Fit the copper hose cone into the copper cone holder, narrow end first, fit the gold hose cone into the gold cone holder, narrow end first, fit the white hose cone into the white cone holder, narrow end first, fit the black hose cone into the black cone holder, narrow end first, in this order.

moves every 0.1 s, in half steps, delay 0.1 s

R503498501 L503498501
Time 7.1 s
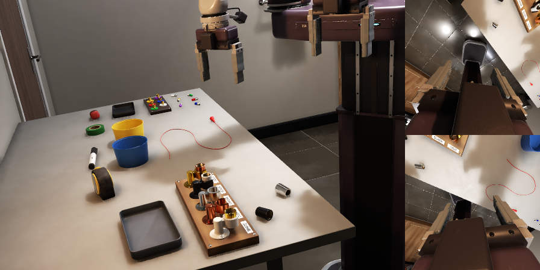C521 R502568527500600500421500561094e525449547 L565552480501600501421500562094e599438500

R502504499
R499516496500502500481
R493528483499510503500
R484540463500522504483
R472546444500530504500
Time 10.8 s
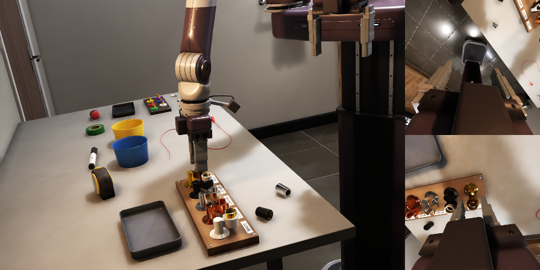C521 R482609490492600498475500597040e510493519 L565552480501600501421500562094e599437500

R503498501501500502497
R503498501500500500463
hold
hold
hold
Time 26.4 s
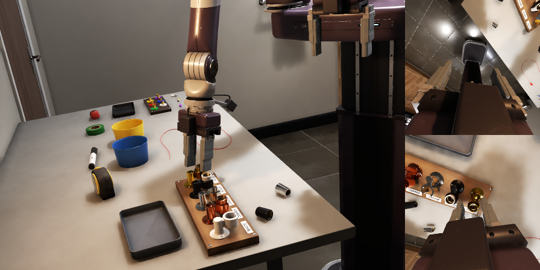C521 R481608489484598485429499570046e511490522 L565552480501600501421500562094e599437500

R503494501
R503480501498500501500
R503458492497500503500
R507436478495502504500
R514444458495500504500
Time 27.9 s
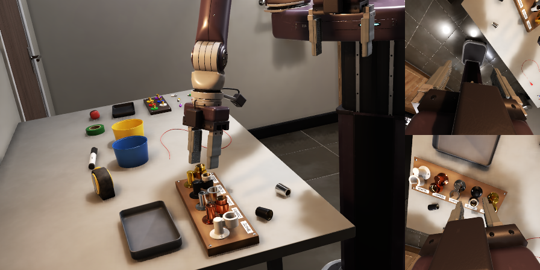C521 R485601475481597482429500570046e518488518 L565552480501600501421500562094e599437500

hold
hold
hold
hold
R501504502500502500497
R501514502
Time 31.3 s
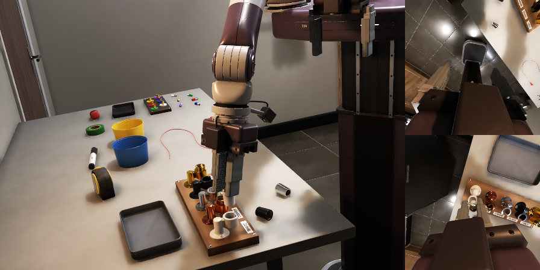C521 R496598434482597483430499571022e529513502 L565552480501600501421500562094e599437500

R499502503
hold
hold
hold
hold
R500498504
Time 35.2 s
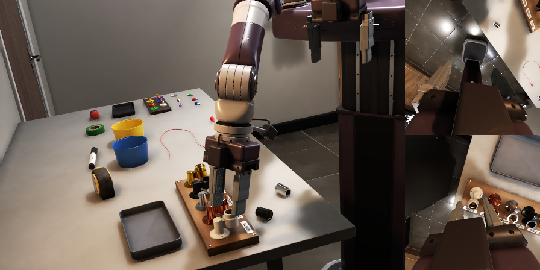C521 R495602435482597483429499571046e528516502 L563558478505600504417502556083e593442496

R486438563520498490500 L448566466509444495500
R481442589525500488500 L436566456506438498489
R478450603525502486500 L429560450504440500500
R476456608520504486500 L426554447504440505493
R474464609516504487500 L425552445501442508500
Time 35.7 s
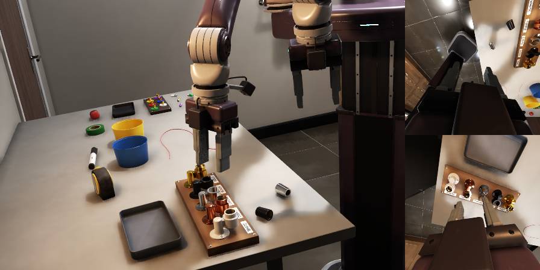C521 R490588458493600501429494570046e521493508 L546576466504599514400504504052e577462482

R474468611515506490500 L423554446501444508500
R474470609513508490500 L423556446503446507500
R473474607509510490500 L426560447504446509500
R473476607507512491500 L432568451506444510500
R475476606504514494500 L440574457506446510497
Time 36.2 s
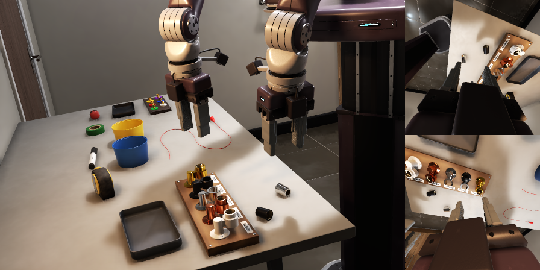C521 R482581487502600509434495575046e513478521 L525593452491598517412501453052e569486471

R475476606501514497500 L455578468505456509497
R472478605499514498500 L473576480504470505500
R470478606497516499500 L487560490501484504500
R472480603494516502500 L497538497500494504500
R473482596493516505500 L500516500
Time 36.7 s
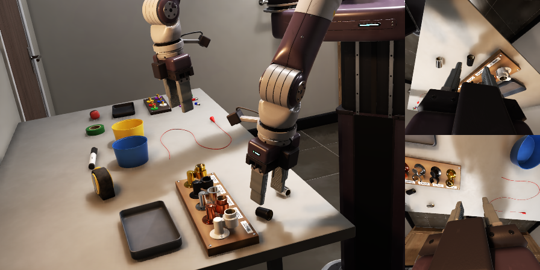C521 R475577512504600506444498583046e508468536 L518611447485597519425501433049e567506468

R475486585494514507500
R484494558496508506500
R492502533498504505500
R497504514499502503500
hold
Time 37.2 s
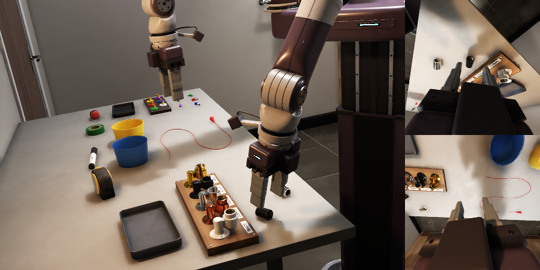C521 R470576529500600500452500588046e506462549 L518612447483597518426500433049e567508468

hold
hold
hold
hold
R504498499 L504496500
hold
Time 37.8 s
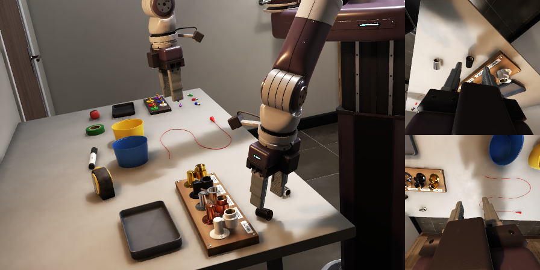C521 R470576529500600500452500588046e506462548 L518612447483597518426500433049e567507468

L504496500
R504498500 L505498502
hold
hold
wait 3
L504506500
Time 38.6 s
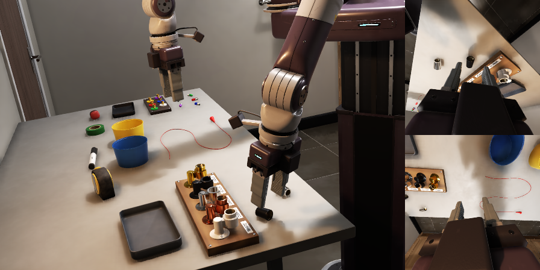C521 R470576529500600500452500588046e506462548 L518612447483597518426500433049e567507468

L508516503500500500493
L510528505500498500500
L510534505
L508536503500500500497
L504530500500500500496
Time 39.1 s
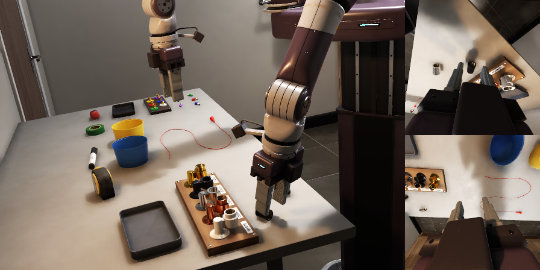C521 R470576529500600500452500588046e506462548 L520619448484597518426500433039e567514468

L504524500
L503518501
L503510501
hold
hold
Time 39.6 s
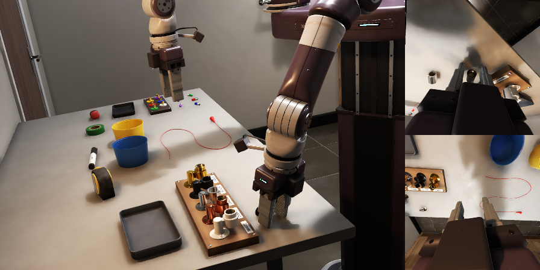C521 R470576529500600500452500588046e506462548 L520624448484597518426500433038e568519468

L503498501500500500462
hold
hold
hold
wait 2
L504484500
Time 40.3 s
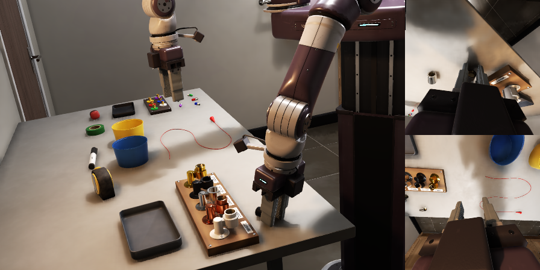C521 R470576529500600500452500588046e506462548 L520624448484597518426500433022e568519468

L503466501
L501442502498504501500
L500422504492512501500
L491418510477528507500
L483424517462546513500
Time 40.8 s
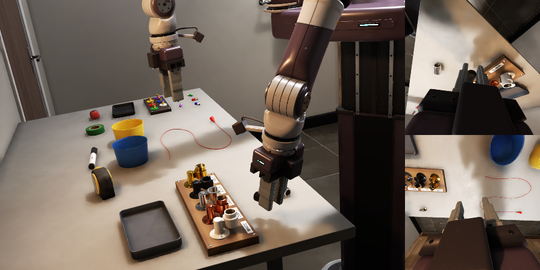C521 R470576529500600500452500588046e506462548 L519611448483598514422495438022e566500470

L475438525454556514500
L470454527452560514500
L467466530453560516500
L464474533453562516500
L461480537453560516500
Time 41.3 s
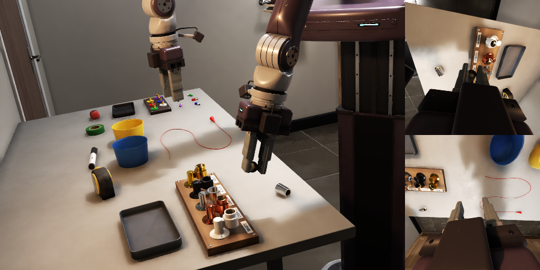C521 R470576529500600500452500588046e506462548 L511597455468593484406467496022e563484483

L457482538452560519500
L458486540450558520500
L457490543450556521500
L457494545449556522500
L457498545447554525500
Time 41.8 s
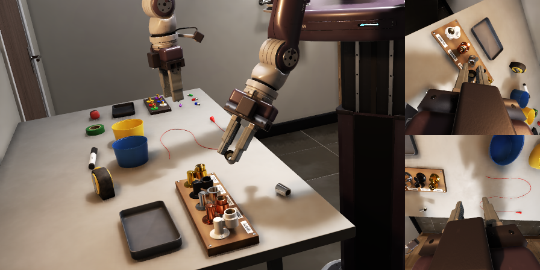C521 R470576529500600500452500588046e506462548 L499594466439574471429466562022e559488493

L460502541447548529500
L463506538444546533500
L472510532447538534500
L482516524455530533500
L491522514473518524500
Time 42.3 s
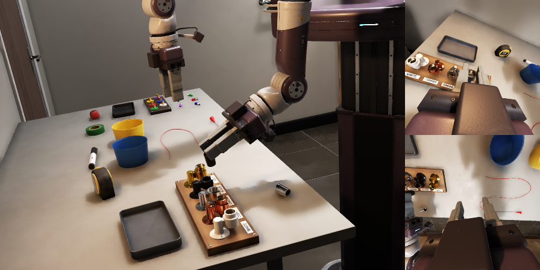C521 R470576529500600500452500588046e506462548 L488596476411538474469494595022e556509496

L500526504489506511500
L503514501
L503504501
hold
hold
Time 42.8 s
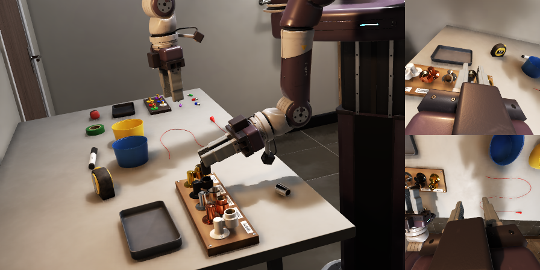C521 R470576529500600500452500588046e506462548 L487600477408529476475500597022e557516496

hold
hold
L504498499
hold
L502498499
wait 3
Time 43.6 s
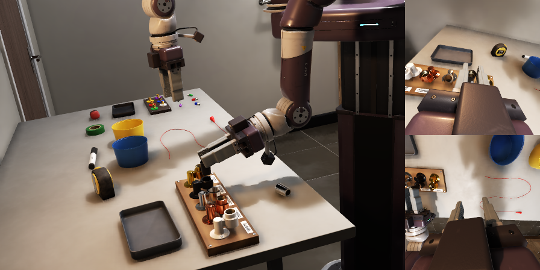C521 R470576529500600500452500588046e506462548 L487600477408529476474500597022e557516496

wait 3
L504504499498500501500
L505512496497500499500
L503514497
L504514500
L504508500
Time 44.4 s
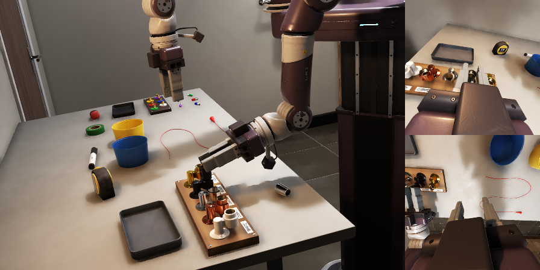C521 R470576529500600500452500588046e506462548 L487603477408530475474501597022e557518496

hold
hold
hold
L504508500
L504518500
L504520500
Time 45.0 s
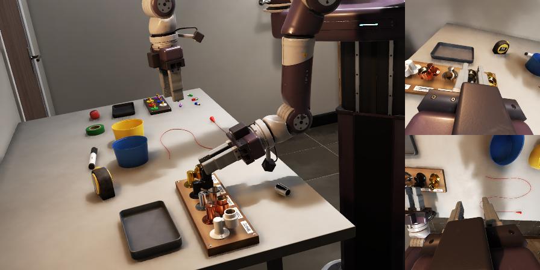C521 R470576529500600500452500588046e506462548 L487606477408529475474501597022e557522496

L504516500
L504512500
hold
L506506500
hold
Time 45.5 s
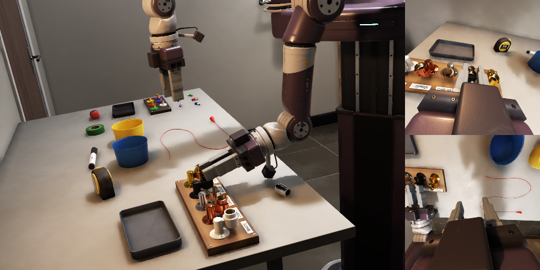C521 R470576529500600500452500588046e506462548 L487608477407529475474501597022e558525496

hold
L504500500
L504496499
hold
hold
hold
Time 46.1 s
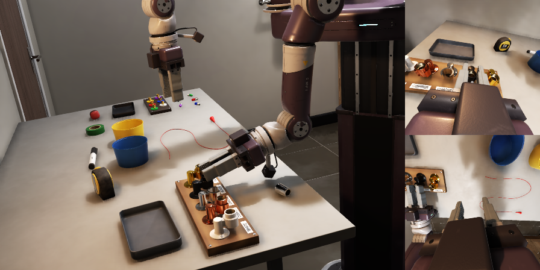C521 R470576529500600500452500588046e506462548 L487608477408530475475501597022e558524496

L504494499498500501524
hold
L504496500
hold
L503494501
L503484501
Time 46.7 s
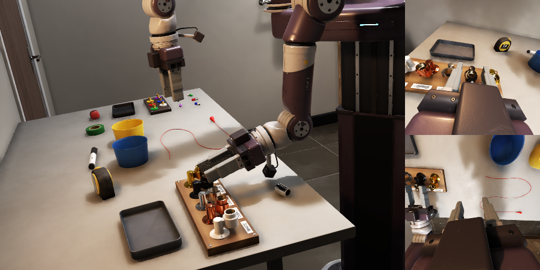C521 R470576529500600500452500588046e506462548 L487608476408529475475502597046e558524496

L503470501
L504450500
L514436503
L528428506
L533430508
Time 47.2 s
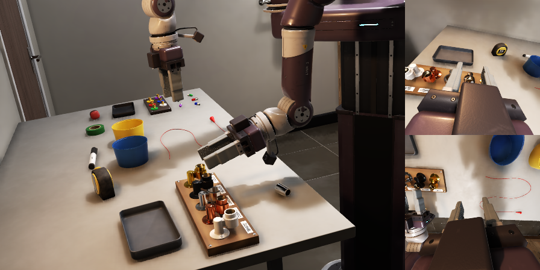C521 R470576529500600500452500588046e506462548 L489596477408530475475502597046e557509496

L533438508
L529452508
L519468505
L511484502
hold
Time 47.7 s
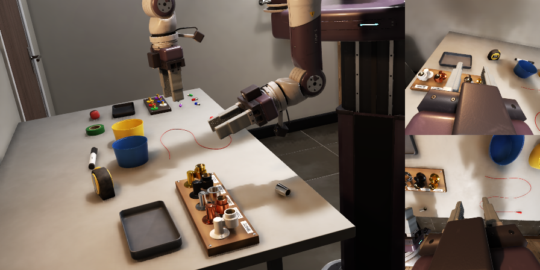C521 R470576529500600500452500588046e506462548 L496583479408530475475502597046e559497496

hold
L503496501
L503496501
hold
hold
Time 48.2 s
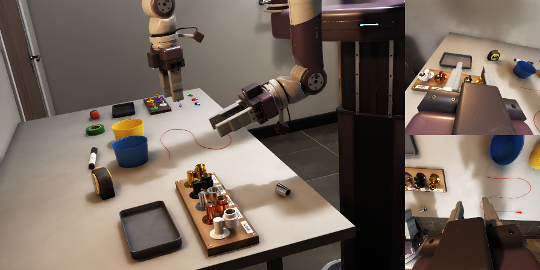C521 R470576529500600500452500588046e506462548 L496583479408529475475502597046e559497496

hold
hold
hold
hold
hold
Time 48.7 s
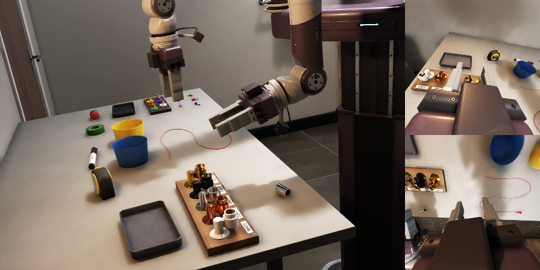C521 R470576529500600500452500588046e506462548 L496583479408529475475502597046e559497496

hold
hold
hold
hold
hold
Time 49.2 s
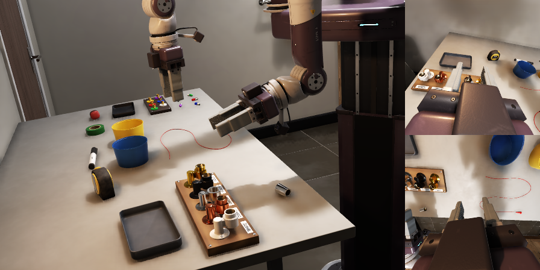C521 R470576529500600500452500588046e506462548 L496583479408529475475502597046e559497496

done
